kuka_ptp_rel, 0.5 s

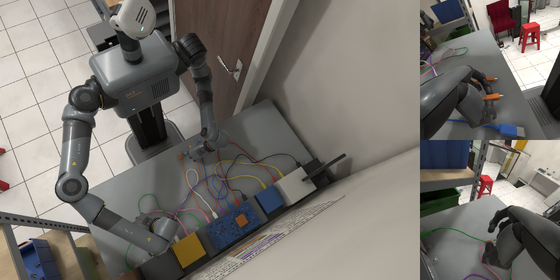R joints 73 52 -87 69 -94 104 12, 530 -281 125, 15 -20 -97, -91 -41 -6, 10, tips 17 28 107, 26 65 109, 6 44 75, -13 40 66. L joints -12 19 -24 123 51 -95 -42, 304 92 17, -33 1 -94, -14 99 5, 0, tips 17 -34 107, 25 -57 109, 6 -44 65, -13 -42 57. Torso joints 766. Base. Camera 674 -149 1342, -26 25 -93, 53 84 7

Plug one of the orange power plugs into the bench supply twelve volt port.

R: PTP_REL {A1 0.00, A2 -0.02, A3 0.00, A4 -0.18, A5 0.00, A6 0.00, A7 -0.18}
L: PTP_REL {A1 -13.01, A2 -1.53, A3 17.79, A4 10.03, A5 2.28, A6 4.25, A7 6.92}
L: SET_thumb({thumb_x 1.5, thumb_y -9.4, thumb_z -5.8})
L: SET_index({index_x -1.0, index_y 8.0, index_z -6.6})
L: SET_middle({middle_x 0.0, middle_y -1.0, middle_z -1.4})
